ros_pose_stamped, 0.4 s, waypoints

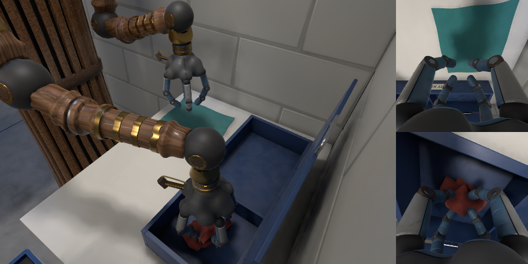R 737 -156 45, 9 0 -100, 49 87 4, 51, tips 0 -36 179, 34 0 178, 0 34 178, -34 0 178. L 453 143 148, 9 -1 -100, -66 74 -7, 46, tips 0 33 179, 33 0 179, 0 -33 179, -33 0 179. Base. Camera 879 -431 667, -40 61 -68, 83 56 1
right_pose: {position: {x: 0.7367, y: -0.1564, z: 0.0450}, orientation: {x: 0.256, y: 0.966, z: 0.010, w: 0.043}}
right_gripper: {position: 0.0509}
right_thumb: {thumb_x: 0.0000, thumb_y: -0.0360, thumb_z: 0.1790}
right_index: {index_x: 0.0341, index_y: 0.0000, index_z: 0.1780}
right_middle: {middle_x: 0.0000, middle_y: 0.0345, middle_z: 0.1783}
right_ring: {ring_x: -0.0344, ring_y: 0.0001, ring_z: 0.1783}
left_pose: {position: {x: 0.4532, y: 0.1435, z: 0.1479}, orientation: {x: -0.357, y: 0.933, z: -0.021, w: 0.041}}
left_gripper: {position: 0.0459}
left_thumb: {thumb_x: 0.0000, thumb_y: 0.0329, thumb_z: 0.1789}
left_index: {index_x: 0.0326, index_y: -0.0001, index_z: 0.1790}
left_middle: {middle_x: -0.0001, middle_y: -0.0326, middle_z: 0.1790}
left_ring: {ring_x: -0.0328, ring_y: 0.0002, ring_z: 0.1791}
base: {forward: 0.0000, left: 0.0000, turn_left: 0.000}

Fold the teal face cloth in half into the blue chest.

right_pose: {position: {x: 0.7368, y: -0.1567, z: 0.0530}, orientation: {x: 0.259, y: 0.965, z: 0.009, w: 0.043}}
right_gripper: {position: 0.0481}
right_thumb: {thumb_x: 0.0000, thumb_y: -0.0320, thumb_z: 0.1770}
right_index: {index_x: 0.0320, index_y: -0.0002, index_z: 0.1761}
right_middle: {middle_x: 0.0002, middle_y: 0.0312, middle_z: 0.1767}
right_ring: {ring_x: -0.0308, ring_y: 0.0001, ring_z: 0.1764}
left_pose: {position: {x: 0.4535, y: 0.1436, z: 0.1478}, orientation: {x: -0.357, y: 0.933, z: -0.021, w: 0.041}}
left_gripper: {position: 0.0457}
left_thumb: {thumb_x: 0.0000, thumb_y: 0.0329, thumb_z: 0.1795}
left_index: {index_x: 0.0327, index_y: -0.0001, index_z: 0.1793}
left_middle: {middle_x: 0.0000, middle_y: -0.0327, middle_z: 0.1793}
left_ring: {ring_x: -0.0325, ring_y: 0.0002, ring_z: 0.1793}
base: {forward: 0.0008, left: 0.0000, turn_left: 0.000}
